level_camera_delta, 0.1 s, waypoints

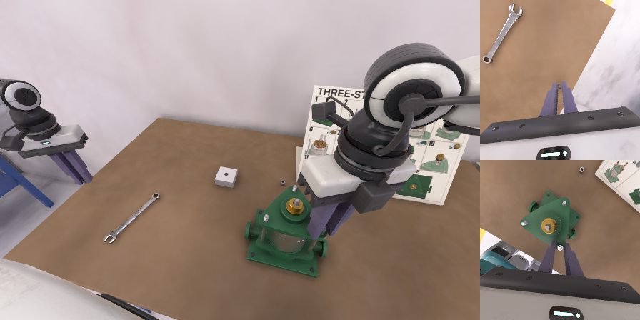R 150 326 171, 0 100 0, 98 0 21, 22. L -468 425 381, 0 100 0, -95 0 -32, 12. Base. Head 21 43. Camera 480, 0 68 74, 100 0 0

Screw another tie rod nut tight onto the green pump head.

R501500501500423500500 L500500500500501500488 B500500500 E499500
